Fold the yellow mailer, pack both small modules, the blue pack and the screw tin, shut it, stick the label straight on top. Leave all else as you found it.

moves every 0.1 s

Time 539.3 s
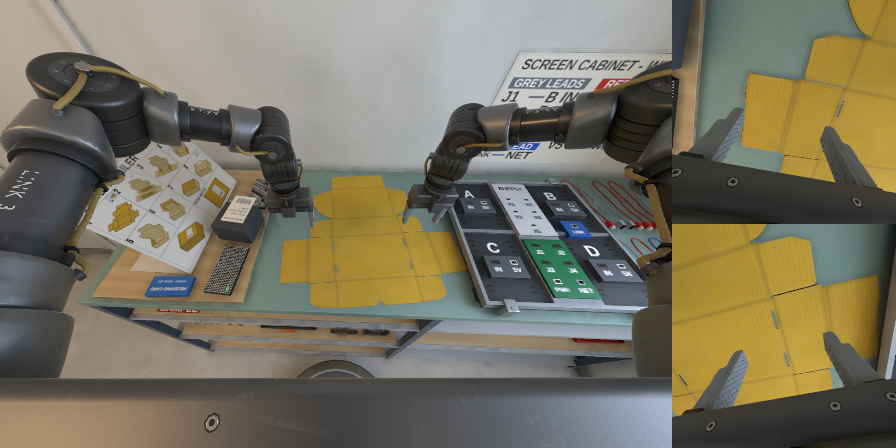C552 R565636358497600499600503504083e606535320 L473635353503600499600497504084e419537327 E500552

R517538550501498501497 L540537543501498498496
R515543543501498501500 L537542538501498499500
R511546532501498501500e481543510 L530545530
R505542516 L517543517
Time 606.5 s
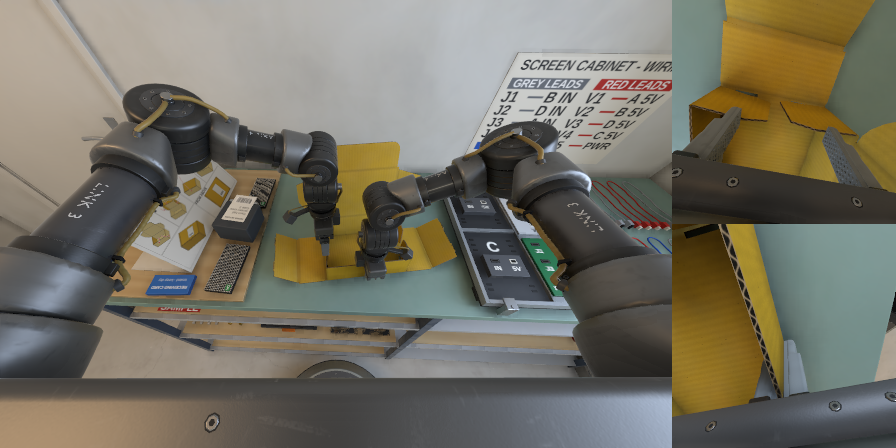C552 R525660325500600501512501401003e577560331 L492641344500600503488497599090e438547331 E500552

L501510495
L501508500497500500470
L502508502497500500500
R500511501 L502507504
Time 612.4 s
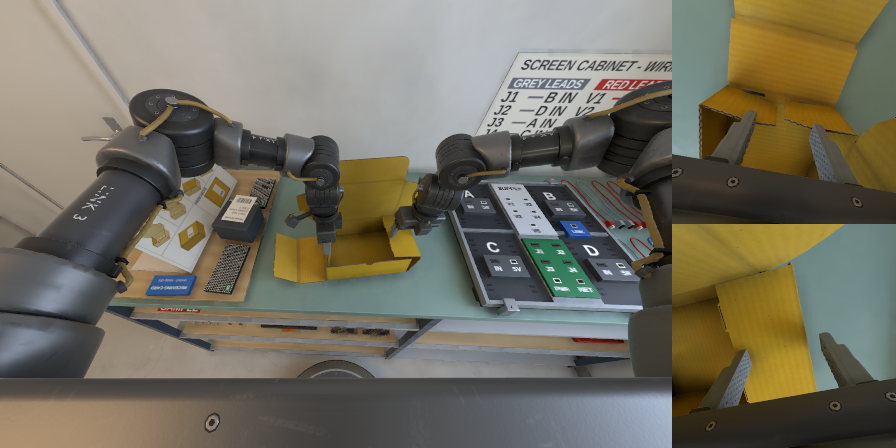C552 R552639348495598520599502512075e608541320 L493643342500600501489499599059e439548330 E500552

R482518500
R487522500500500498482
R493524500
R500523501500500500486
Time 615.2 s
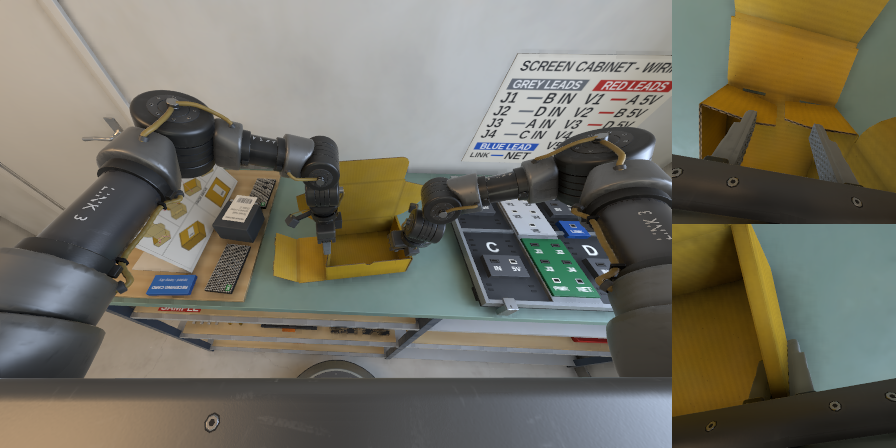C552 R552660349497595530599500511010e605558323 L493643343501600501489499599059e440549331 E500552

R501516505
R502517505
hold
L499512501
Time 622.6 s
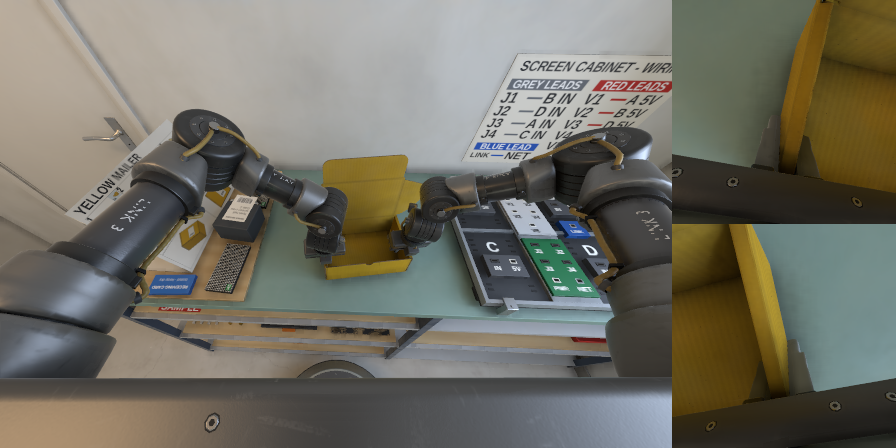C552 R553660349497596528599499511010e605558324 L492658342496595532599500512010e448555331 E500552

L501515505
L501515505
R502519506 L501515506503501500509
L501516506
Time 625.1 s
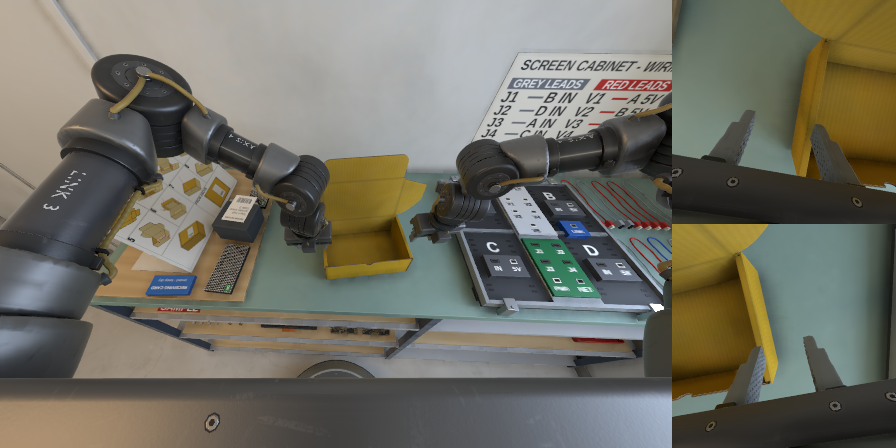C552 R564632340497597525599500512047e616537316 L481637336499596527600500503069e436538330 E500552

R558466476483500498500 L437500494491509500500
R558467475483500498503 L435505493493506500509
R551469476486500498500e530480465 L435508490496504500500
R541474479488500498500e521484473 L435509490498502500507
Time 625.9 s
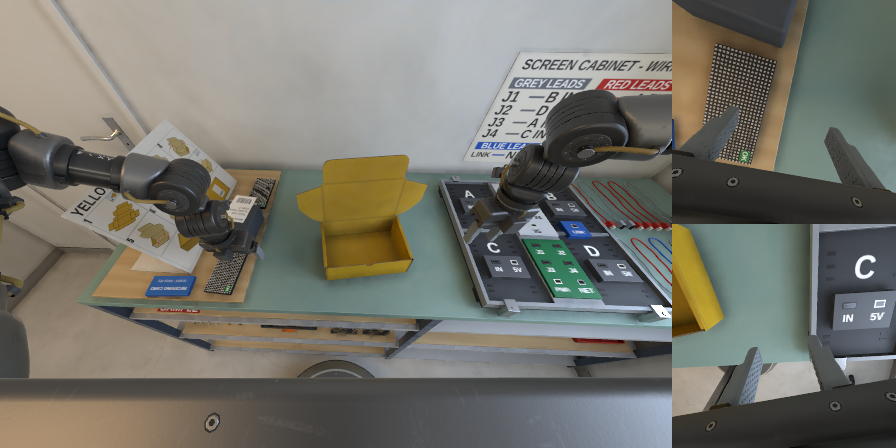C552 R589617328499600500599501512050e636526294 L432643330502598517600499493098e382541312 E500552

L454508493500500501500
L466506495
L482504498
L494501500
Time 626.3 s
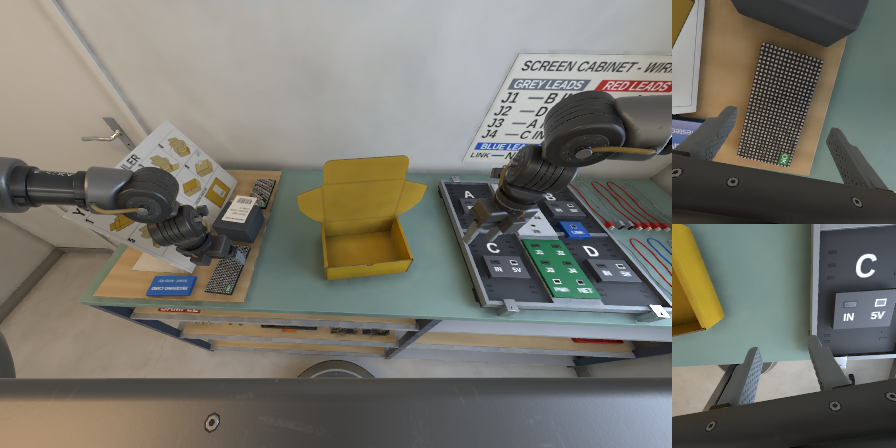C552 R590618328500600500599500512050e636527295 L420645328501598517600500493098e369546302 E500552

hold
L500500500
hold
hold
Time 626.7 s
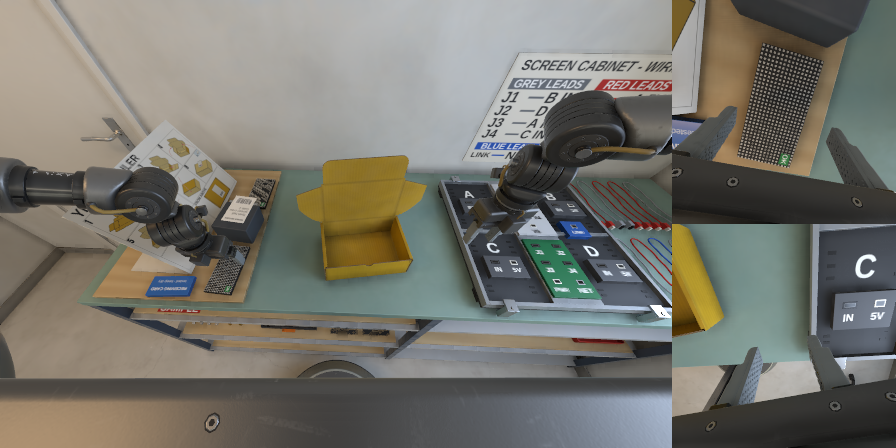C552 R589618328500600500599501512050e635527295 L420645328501598517600500493098e368546301 E500552

hold
L500500499
R501501499 L499499498
hold
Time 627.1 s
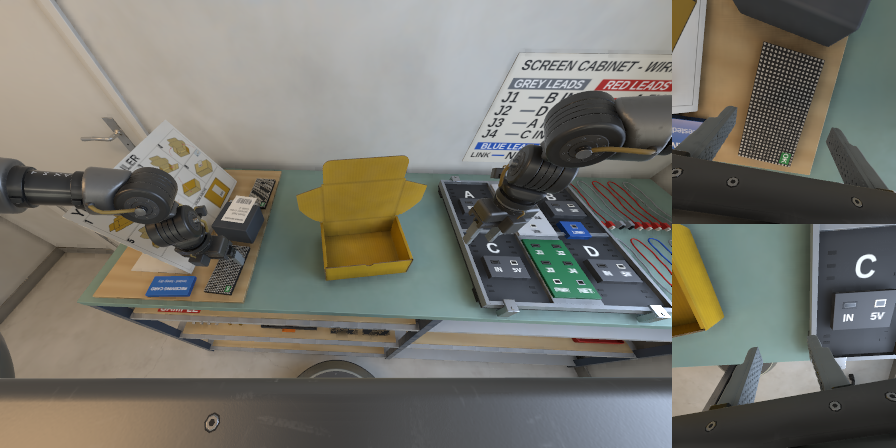C552 R589618328499600499599501512050e635527295 L419645328501598517600500494098e368546301 E500552

L499500498
hold
hold
hold
L498513503500503500500
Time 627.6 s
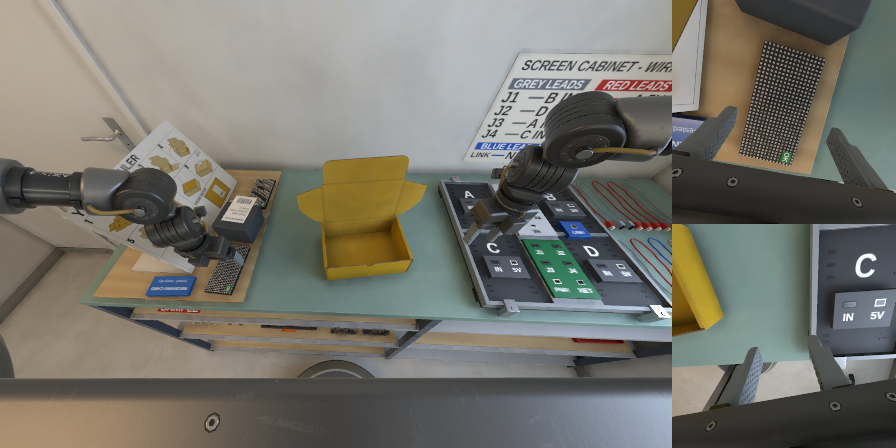C552 R590618328500600500599501512050e636527295 L419645327501598517600500494098e368546301 E500552

L497525505500505500500
L497529503
L498523502
L500517500
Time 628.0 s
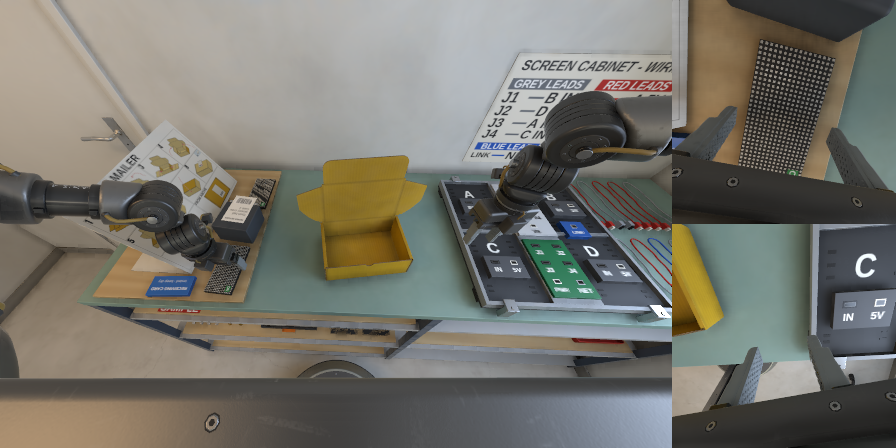C552 R590618328500600500599501512050e636527295 L418654329502599517599500489098e368553301 E500552

L500513500500500500496
L501509499
L500506500
hold
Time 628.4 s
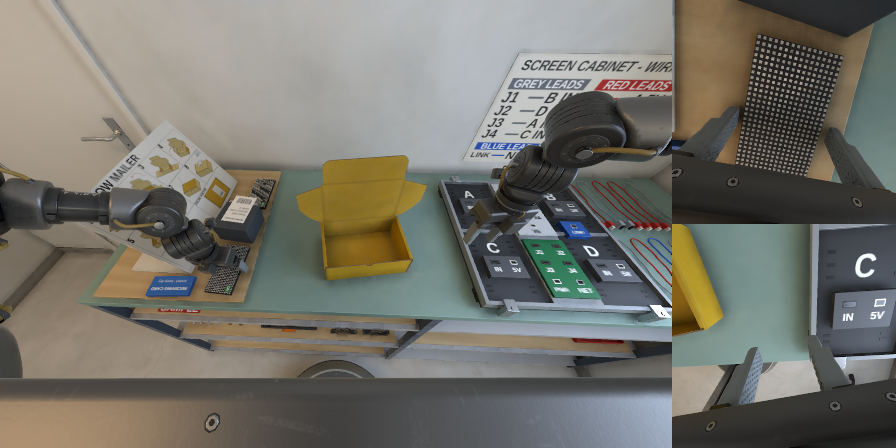C552 R590618328499600500599501512050e635527295 L418659329502599517599500489094e368556302 E500552

hold
hold
L500500500500500500474
hold
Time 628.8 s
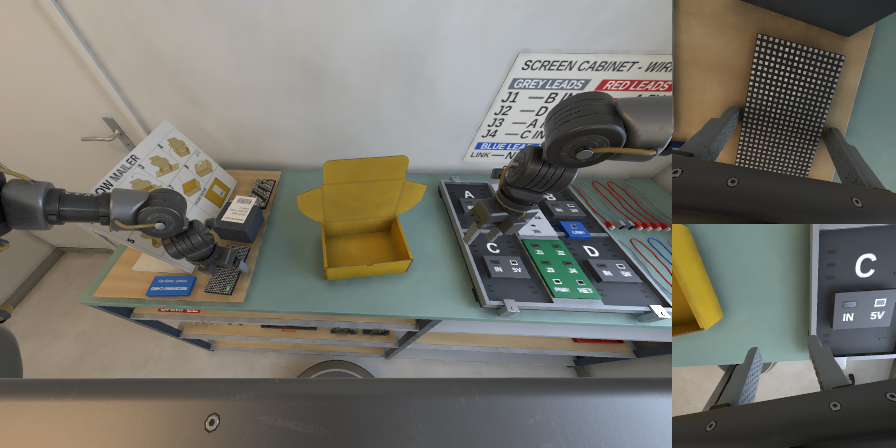C552 R590618328500600500599501512050e636527295 L418659329502599517599500489094e368556302 E500552

L500500500
hold
hold
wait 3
Re499500500 L507475497499503499500e500481501
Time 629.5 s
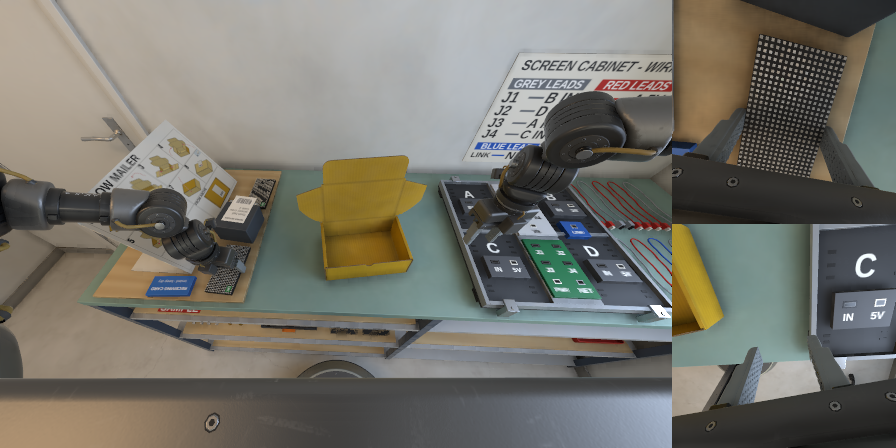C552 R590618328500600500599501512050e636527295 L418659329502599517599500489079e368556302 E500552

L516452494499506499500e503465503
L533446488497513498500e512462510
L549458483496519498500e526471521
L561470487495524498500e539479530
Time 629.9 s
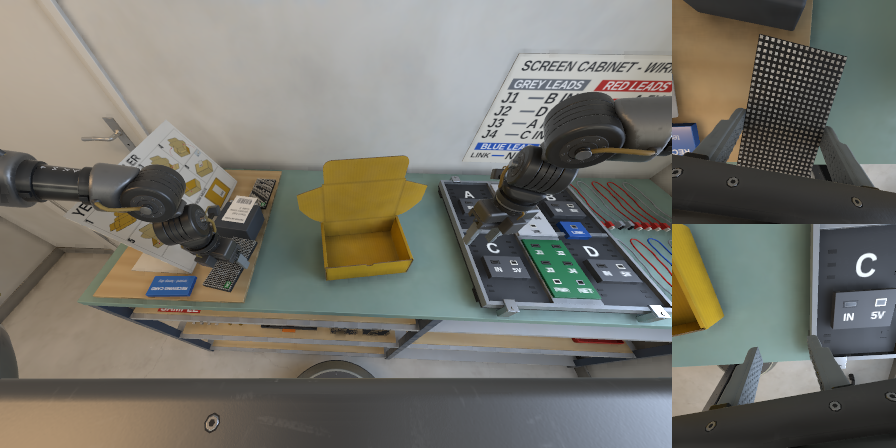C552 R590618328500600499599500512050e636526295 L430641325507599513596497474079e373543306 E500552

L566477496497525498500e548482534
L568485504498525498500e554488534
R499500501 L569489508500525498500e559492532
L568492512501525499500e560495528
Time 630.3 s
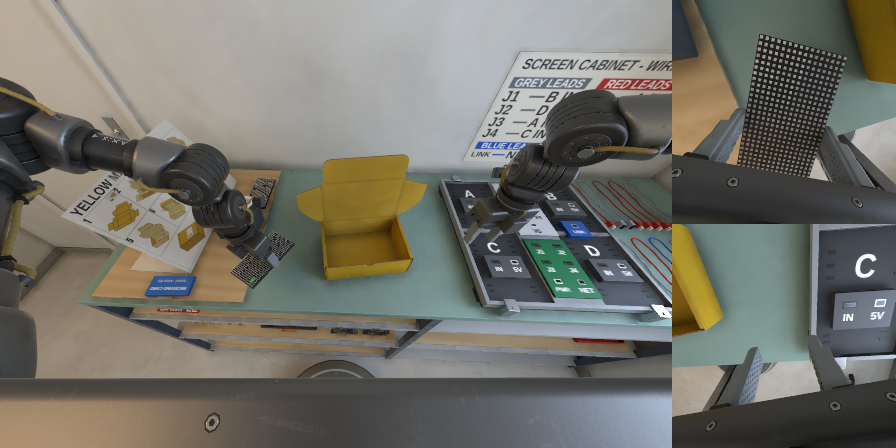C552 R590617328500600499599500512050e635526295 L456634325512599507582494443079e393537318 E500552

L568495515502525499500e561497524
R501500499 L569497517502525499500
R501500499 L568497519502524499500
L567498519503524499500
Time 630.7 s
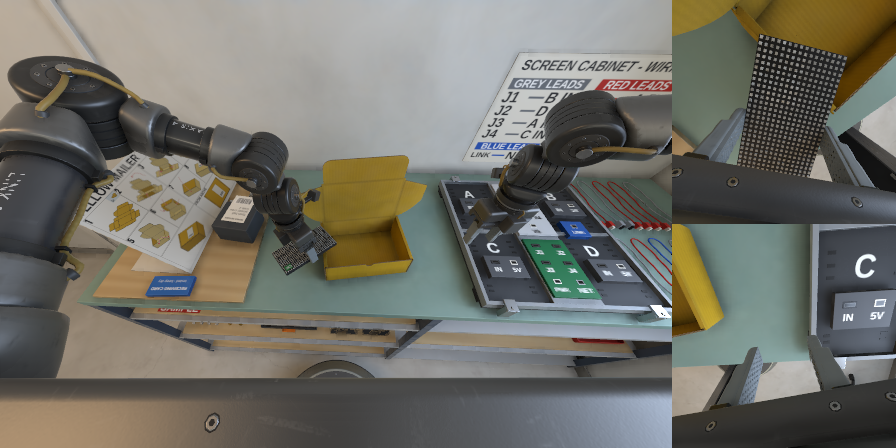C552 R590618328500600500599500512050e635526295 L480633331514599505561495421079e418537327 E500552

L566498520503523499500
L566498520503523499500
L564500520503523499500e563500498
L560510518503522499500
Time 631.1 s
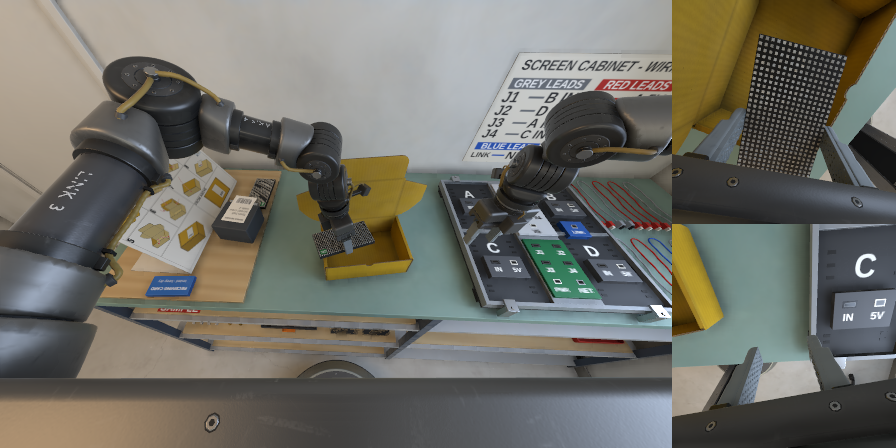C552 R590618328500600500599500512050e635526295 L509633339516599502529498404079e443538329 E500552

L552522516503519499500
L532540510502512500500
L512552505
L500551501
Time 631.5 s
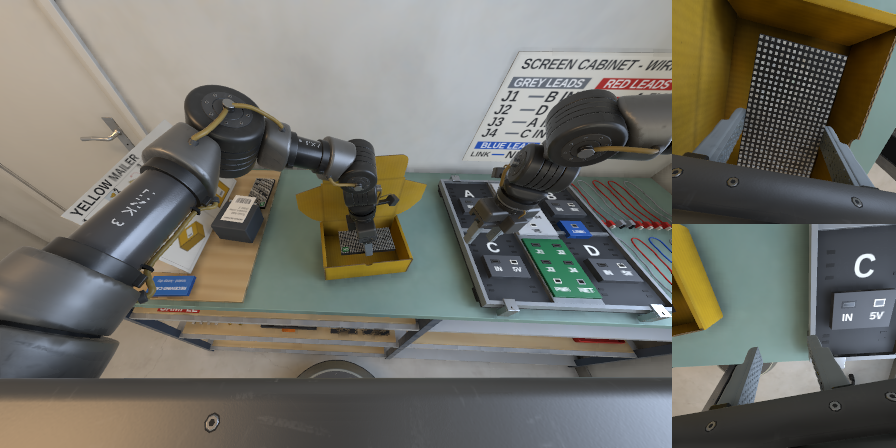C552 R589617328499600500599501512050e635526295 L524646344517599501510499401079e459548327 E500552

L497540500
L497528500
L499519500
L500510500
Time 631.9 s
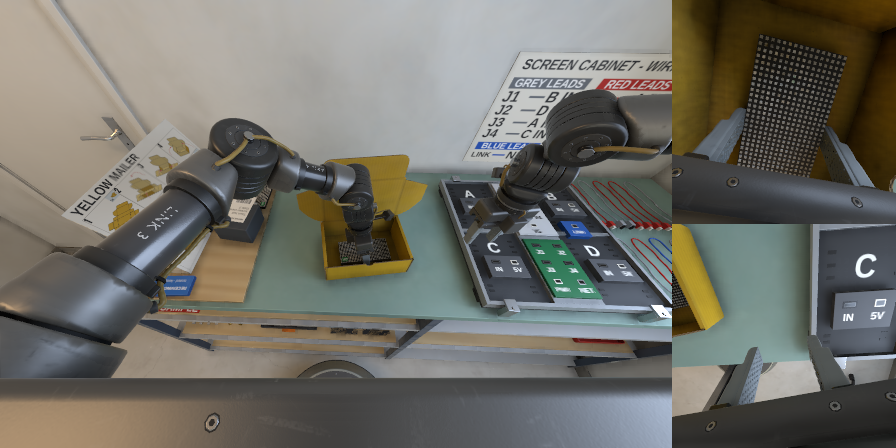C552 R590617328500600500599501512050e636526295 L524659344517599502511500401079e462558326 E500552

hold
hold
hold
hold
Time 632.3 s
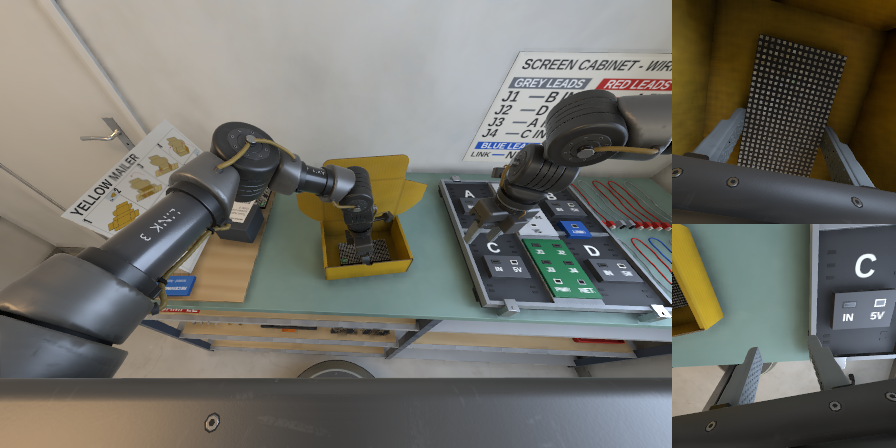C552 R590617328500600500599501512050e636526295 L524660344517599502511500401079e462558326 E500552

L499500500500500500514
hold
hold
L500500499
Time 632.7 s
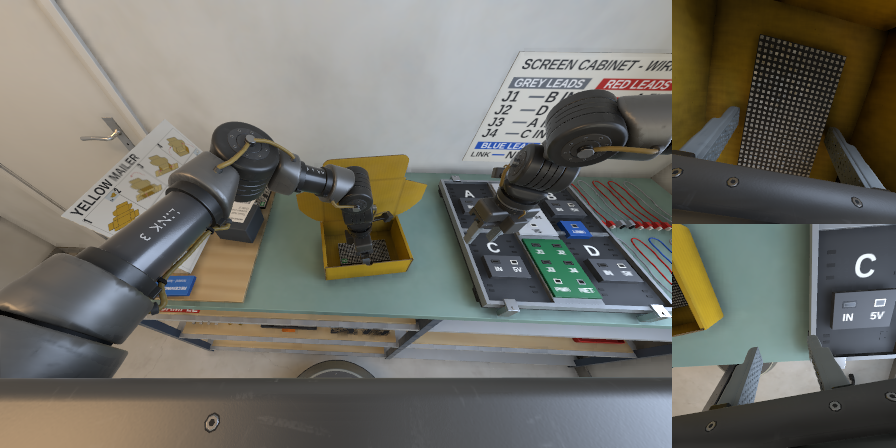C552 R590617328499600500599501512050e635526295 L523660344517599502511500401093e462559326 E500552

L500496499
L500474500
L498449500
L492435499501497499500
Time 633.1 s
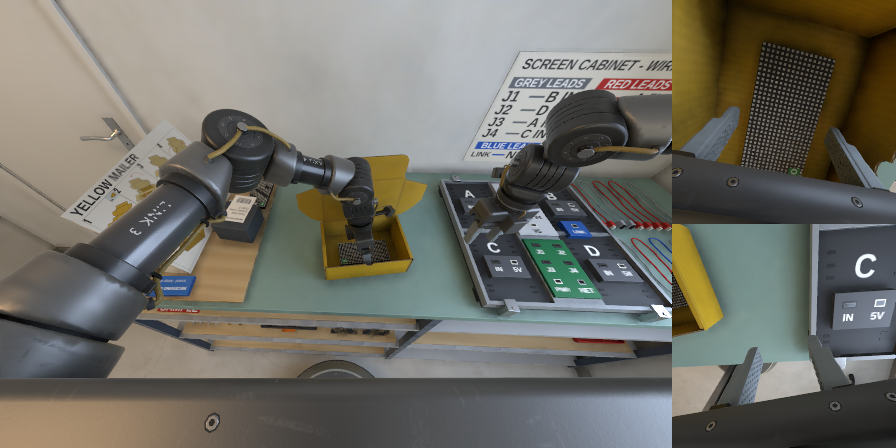C552 R590617328499600499599501512050e635526294 L523651344517598502511500401093e459552326 E500552

L481438495501494499500
L463452491502490499500
L448465488502486499500e443470503
L438473487503482499500e437475500
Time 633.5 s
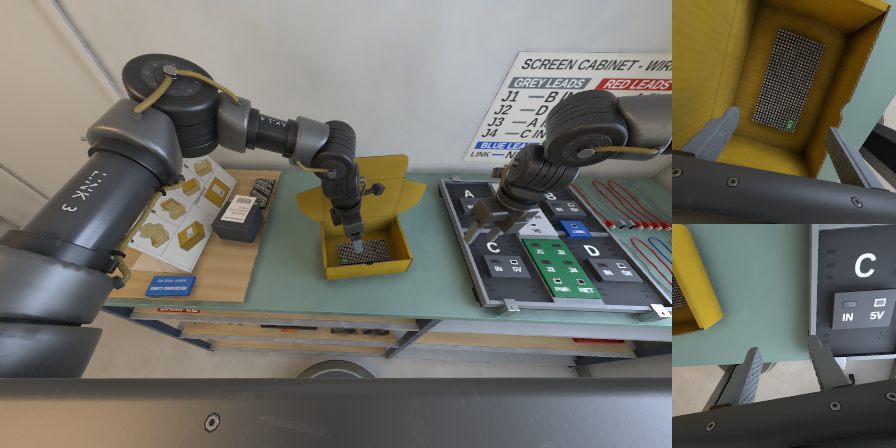C552 R589617328499600499599501512050e635526295 L511631341518598507523503403093e443536328 E500552

L436476488503481498503e439476495
L435480494503480498500e437480491
L435484502503479498500e437487488
L436491516504478497500e439496486
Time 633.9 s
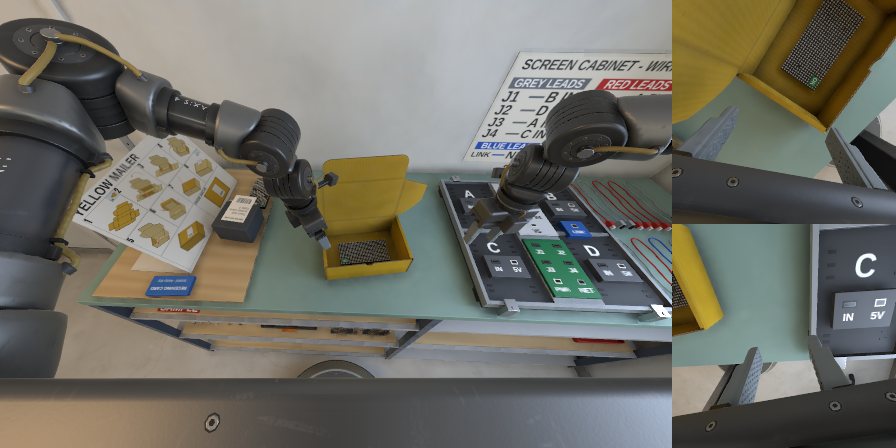C552 R590617328499600500599501512050e635526295 L486622339518597517549506413096e418528325 E500552

L439497530505478497500
L445505541504478496500
L451510548504479496500
L457513553504480496500
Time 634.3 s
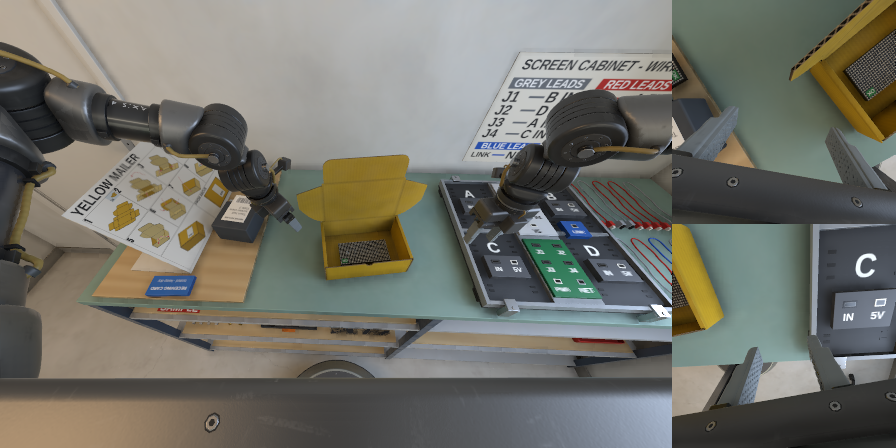C552 R590617328500600500599501512050e636526295 L464623353517595528573507432096e398532320 E500552

L461515556505481496500
L464518559505482496500e491518499
L467519560505483496500e498519502
L470519560505483496500
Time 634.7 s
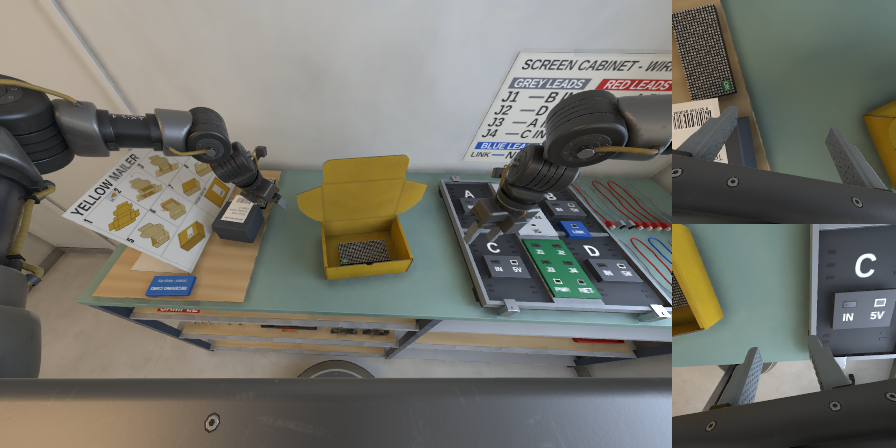C552 R590617328500600500599501512050e636526295 L449630376514592537588506452096e393539319 E500552

L471520560504483496500
L471520561504483496500
L471519560505484497500
L472519557505485497500
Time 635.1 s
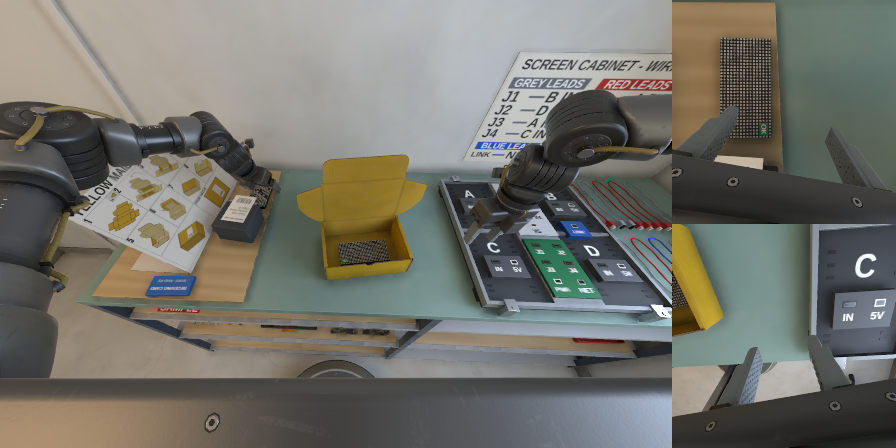C552 R590617328500600500599500512050e636526295 L437637399509589544596503474096e398550322 E500552

L474518554505485497500
L479514545504488497500
L486510534503491498500
L493506520502495499500
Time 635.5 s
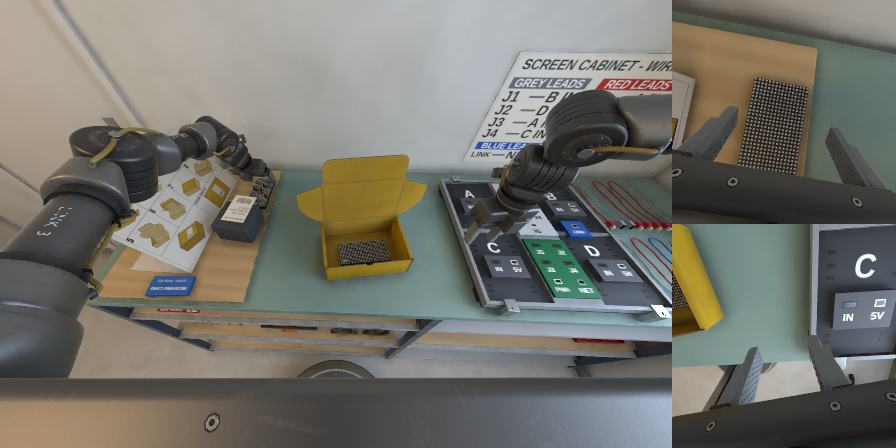C552 R590617328500600500599500512050e636526294 L427644417505587549600500490096e412560326 E500552

L499502508
hold
hold
hold
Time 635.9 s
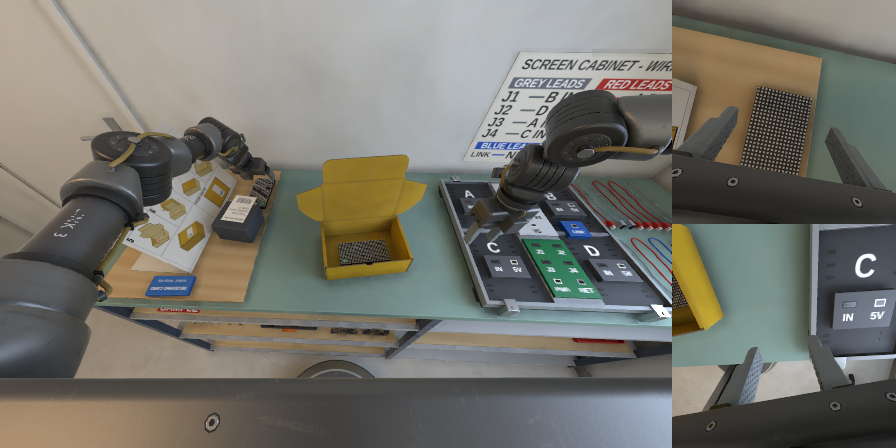C552 R590617328500600500599501512050e636526295 L426644419504587550600500492096e414562327 E500552

hold
hold
L502500500
hold
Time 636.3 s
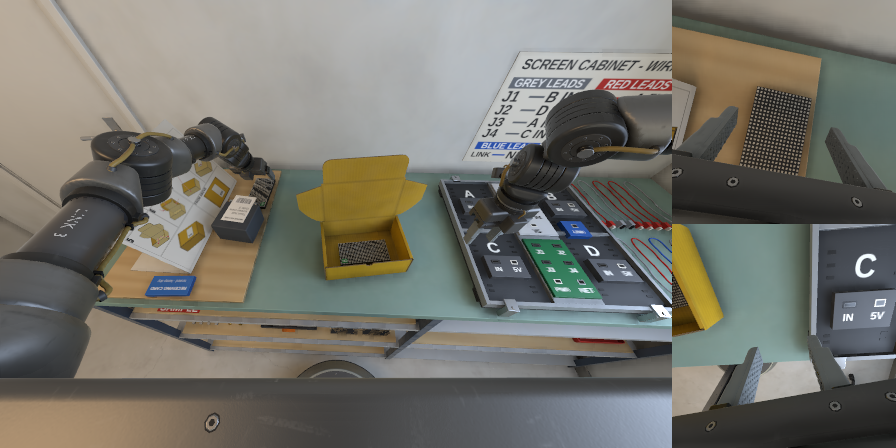C552 R590617328499600499599501512050e635526295 L427644419504587550600500492096e414562327 E500552

hold
hold
L499512500
L499524499
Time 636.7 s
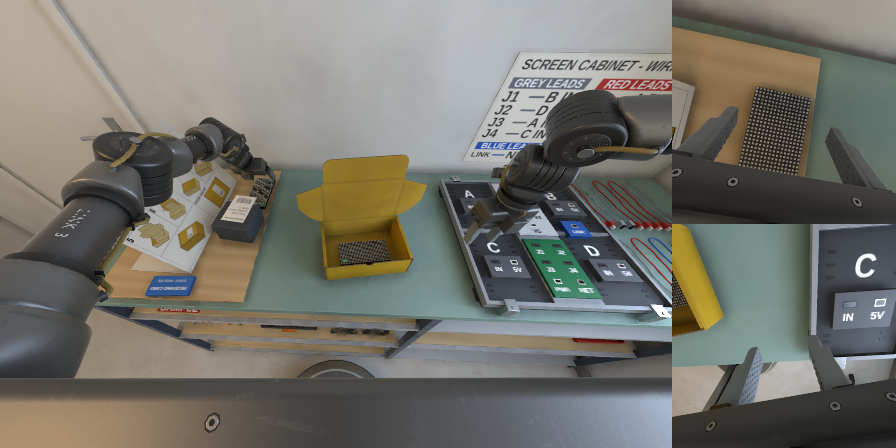C552 R590617328500600500599501512050e636526295 L427645419504587550600500492096e415563327 E500552

L499528499
L500521500
L500516500
L500512500501500500497
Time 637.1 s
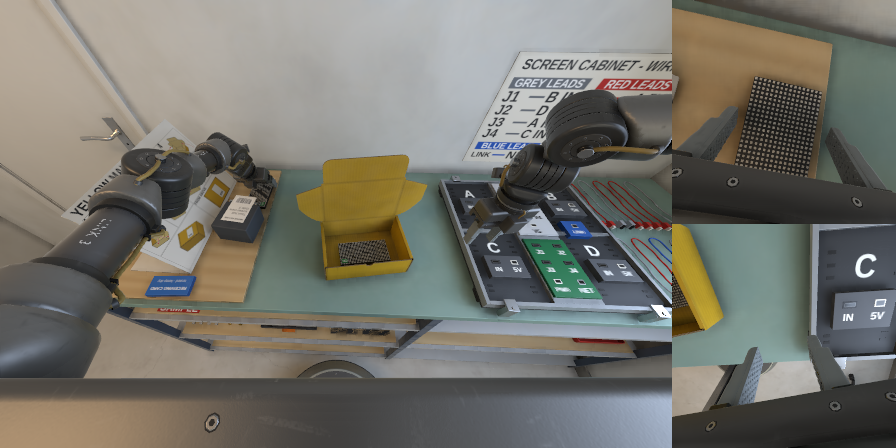C552 R590617328500600500599501512050e636526295 L427655419504587549600500492096e420571326 E500552

L500508500501499500497
L500506500
L500503500500500500500
hold
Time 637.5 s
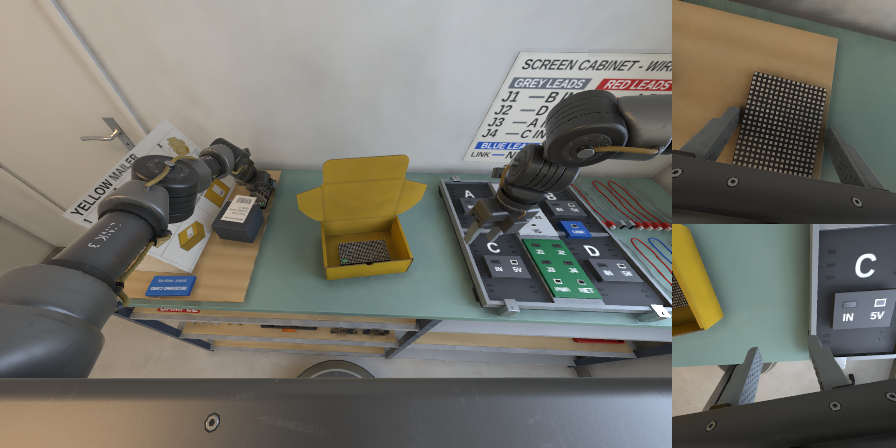C552 R590617328500600500599501512050e636526295 L427657419504586550600500493093e421573326 E500552

hold
L500500500500500500475
hold
hold
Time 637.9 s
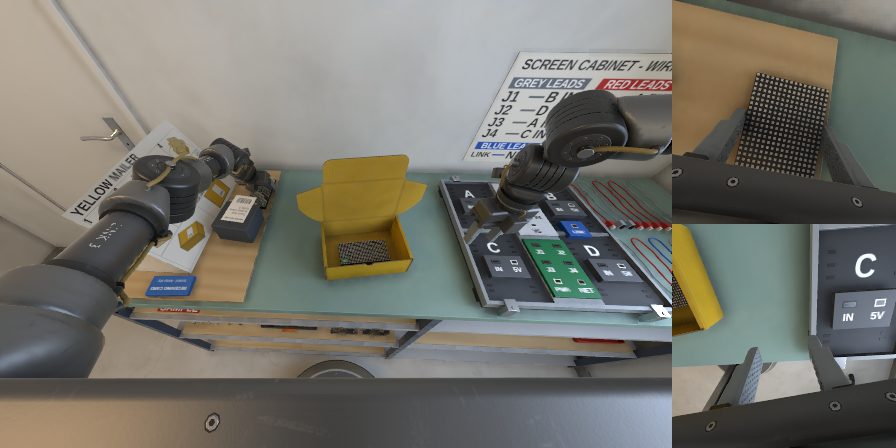C552 R590617328500600500599501512050e636526295 L427657419504586550600500493079e421573326 E500552

hold
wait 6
L502473500500503500500
L507447501501507500500
L517429502502516499500
